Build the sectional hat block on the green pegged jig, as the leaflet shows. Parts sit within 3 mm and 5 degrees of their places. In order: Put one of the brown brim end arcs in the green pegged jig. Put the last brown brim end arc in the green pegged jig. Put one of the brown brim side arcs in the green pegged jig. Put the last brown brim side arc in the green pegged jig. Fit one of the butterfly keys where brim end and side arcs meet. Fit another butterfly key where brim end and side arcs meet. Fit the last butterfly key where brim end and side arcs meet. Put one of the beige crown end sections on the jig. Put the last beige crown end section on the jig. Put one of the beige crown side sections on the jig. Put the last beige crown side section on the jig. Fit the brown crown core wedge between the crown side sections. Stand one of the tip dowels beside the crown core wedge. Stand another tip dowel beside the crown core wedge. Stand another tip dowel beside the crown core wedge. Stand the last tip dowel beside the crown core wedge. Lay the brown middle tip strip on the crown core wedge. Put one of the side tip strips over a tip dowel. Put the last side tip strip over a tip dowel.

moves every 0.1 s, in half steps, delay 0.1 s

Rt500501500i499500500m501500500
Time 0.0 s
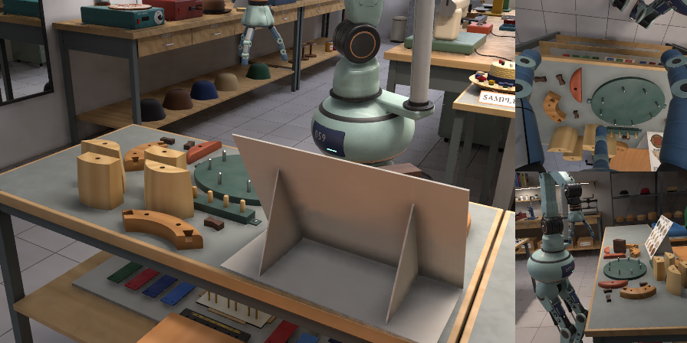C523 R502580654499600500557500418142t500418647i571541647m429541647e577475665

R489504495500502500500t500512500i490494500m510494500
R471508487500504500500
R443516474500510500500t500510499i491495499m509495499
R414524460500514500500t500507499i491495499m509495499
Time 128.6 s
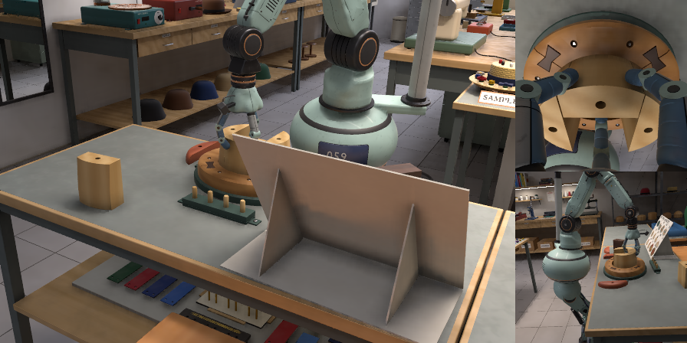C523 R493618569500600500450500587062t500461647i534521647m468519649e537489603

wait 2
Rt500500499i500499499m512492497
Rt500500499i500499500m504497499
Rt500499500i501501500m499501500
R500498500t500498500i501502500m497502500
R500480500t500496500i503504500m495503500
R494460499t500488500i511507500m486508498
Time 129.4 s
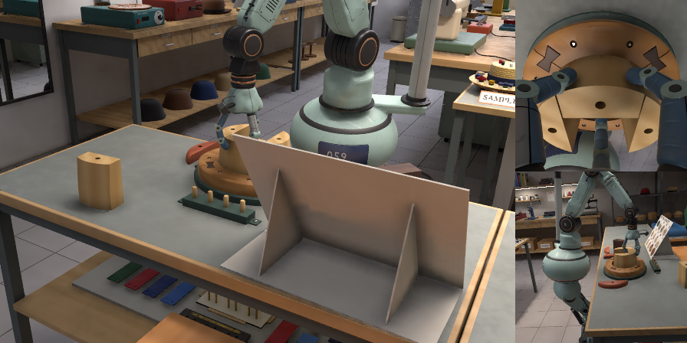C523 R493617569500600500450500587067t500458647i536522647m466520649e538489603

R465448490500500502500t500492500i508504500m490505498
R428450478498498504500i504501499m495503498
R395464468497498506500t500501499m500499499
R377484465497498506500
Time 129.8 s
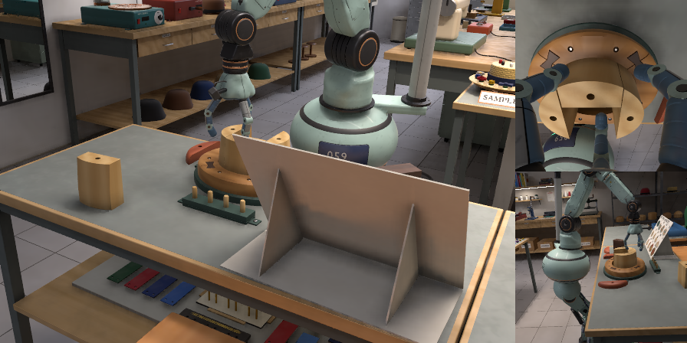C523 R482607565498600499450500586085t500450647i543526647m456526647e535489604

R371494462497496508500i500499500m501499500
R371498462495496508500i500499500
R371500462495496510500
R369504462495496510500
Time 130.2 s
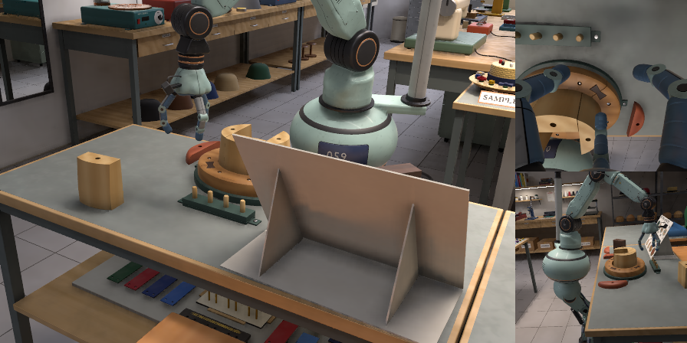C523 R454605557494600496448500585083t500451646i543525646m457525647e519501598

R369508462495496510500
R369512462495496510500
R377514465495498510500
R385518465495498510500
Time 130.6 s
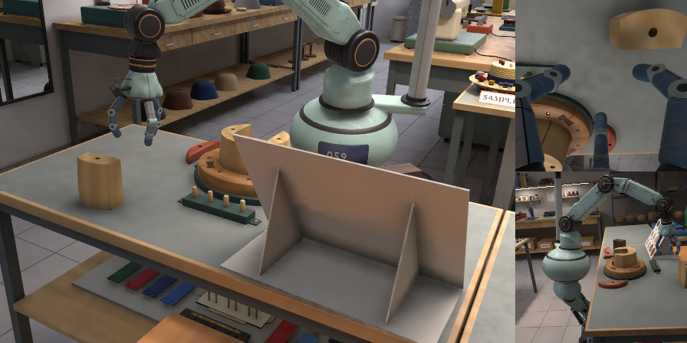C523 R426606549489599494445499584083t500451646i543525646m457525647e502522594

R416520475497498508500
R447520484497498506500
R477512491
hold
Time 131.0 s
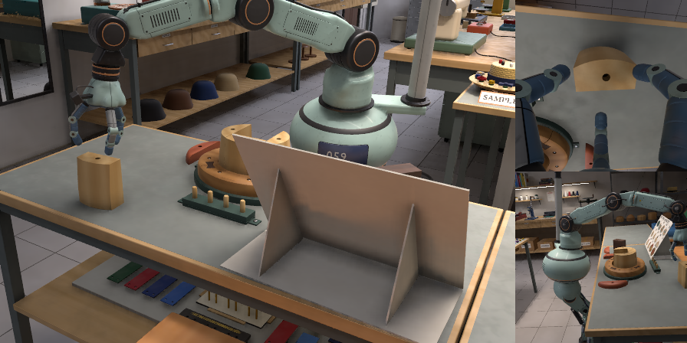C523 R410610544485599492444499583083t500451646i543525646m457525647e494540592

hold
R500500498
R498502498
R494514495
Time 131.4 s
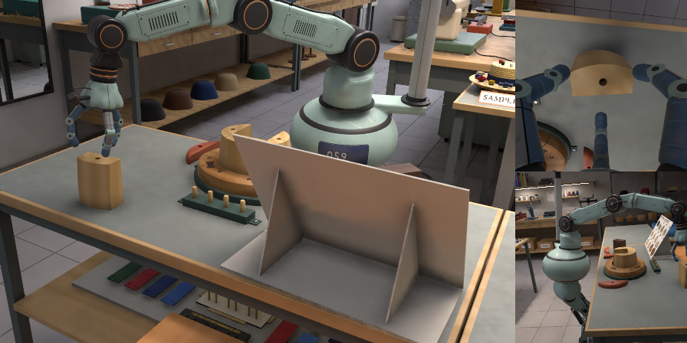C523 R409610544485598491444499583083t500451646i543525646m457525647e494540592

R492528495
R490542495
R490548495
R492542495
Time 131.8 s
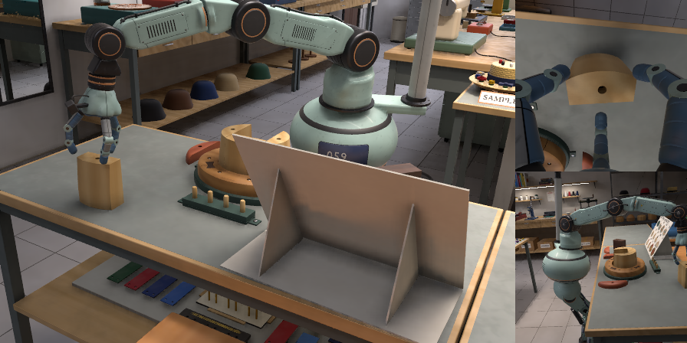C523 R407617543485598492444499583083t500451646i543525646m457525647e491548591

R496526498
R498512498
hold
R500502500
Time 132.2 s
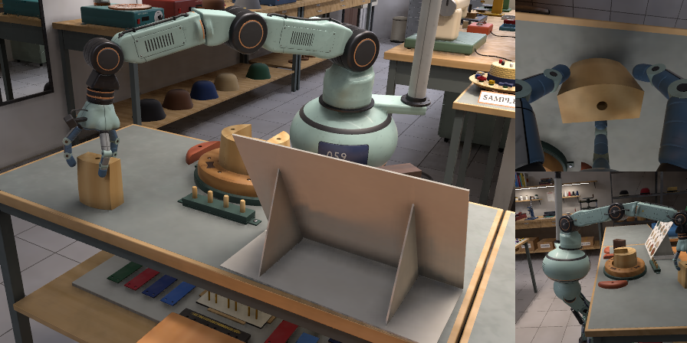C523 R407622542485598491444499583083t500451646i543525646m457525647e491552591

hold
Rt500510500i491495500m509495499
Rm516491500
Rm515491500
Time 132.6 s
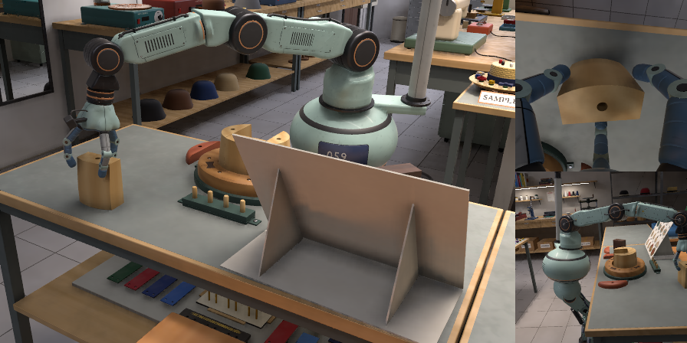C523 R407622543485598491444499583079t500453646i542524646m459524647e491551591

Rm513493500
Rt500502500i497499500m515491498
Rt500504500i495499500m516491497
Rt500506500i492499500
